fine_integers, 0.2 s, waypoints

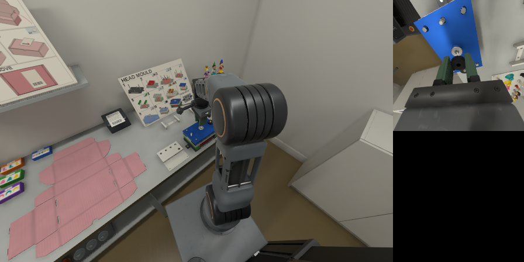R 425 -102 141, 0 -1 -100, 100 5 0, 27. Base. Head -27 49. Camera 9 132 611, 58 -30 -76, -45 -89 0
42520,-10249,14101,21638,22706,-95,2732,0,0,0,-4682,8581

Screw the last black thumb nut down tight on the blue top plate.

41061,-5810,13695,20103,24069,-90,76,-1,0,0,-4678,8579
